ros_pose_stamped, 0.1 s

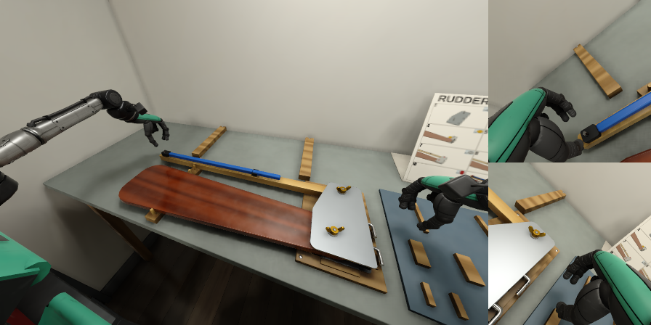R 473 -242 107, 0 0 -100, 99 17 0, 37, tips 15 21 124, 24 73 126, 7 72 125, -10 40 66, -21 39 59. L 561 574 115, 0 -1 -100, -100 -1 0, 37, tips 15 -21 125, 24 -72 126, 7 -73 125, -10 -40 66, -22 -39 59. Base. Head 21 31. Camera 141 32 444, 72 30 -62, 35 -94 -5
right_pose: {position: {x: 0.4728, y: -0.2416, z: 0.1067}, orientation: {x: 0.644, y: 0.765, z: 0.001, w: 0.003}}
right_gripper: {position: 0.0367}
right_thumb: {thumb_x: 0.0149, thumb_y: 0.0210, thumb_z: 0.1241}
right_index: {index_x: 0.0240, index_y: 0.0729, index_z: 0.1255}
right_middle: {middle_x: 0.0068, middle_y: 0.0725, middle_z: 0.1253}
right_ring: {ring_x: -0.0100, ring_y: 0.0405, ring_z: 0.0660}
right_little: {little_x: -0.0212, little_y: 0.0393, little_z: 0.0593}
left_pose: {position: {x: 0.5610, y: 0.5743, z: 0.1155}, orientation: {x: 0.710, y: -0.704, z: 0.004, w: 0.002}}
left_gripper: {position: 0.0368}
left_thumb: {thumb_x: 0.0154, thumb_y: -0.0207, thumb_z: 0.1248}
left_index: {index_x: 0.0242, index_y: -0.0725, index_z: 0.1257}
left_middle: {middle_x: 0.0067, middle_y: -0.0726, middle_z: 0.1252}
left_ring: {ring_x: -0.0101, ring_y: -0.0404, ring_z: 0.0657}
left_little: {little_x: -0.0215, little_y: -0.0388, little_z: 0.0593}
base: {forward: 0.0000, left: 0.0000, turn_left: 0.000}
head: {pan: 0.360, tilt: 0.548}

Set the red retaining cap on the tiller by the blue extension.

right_pose: {position: {x: 0.4605, y: -0.2943, z: 0.1053}, orientation: {x: 0.637, y: 0.771, z: -0.003, w: 0.000}}
right_gripper: {position: 0.0370}
right_thumb: {thumb_x: 0.0151, thumb_y: 0.0214, thumb_z: 0.1241}
right_index: {index_x: 0.0239, index_y: 0.0729, index_z: 0.1255}
right_ring: {ring_x: -0.0100, ring_y: 0.0405, ring_z: 0.0662}
right_little: {little_x: -0.0209, little_y: 0.0393, little_z: 0.0593}
left_pose: {position: {x: 0.5611, y: 0.5745, z: 0.1152}, orientation: {x: 0.710, y: -0.704, z: 0.003, w: 0.002}}
left_gripper: {position: 0.0370}
left_thumb: {thumb_x: 0.0155, thumb_y: -0.0201, thumb_z: 0.1247}
left_index: {index_x: 0.0241, index_y: -0.0725, index_z: 0.1257}
left_middle: {middle_x: 0.0066, middle_y: -0.0731, middle_z: 0.1251}
left_ring: {ring_x: -0.0101, ring_y: -0.0403, ring_z: 0.0656}
left_little: {little_x: -0.0212, little_y: -0.0389, little_z: 0.0593}
base: {forward: -0.0001, left: -0.0001, turn_left: 0.000}
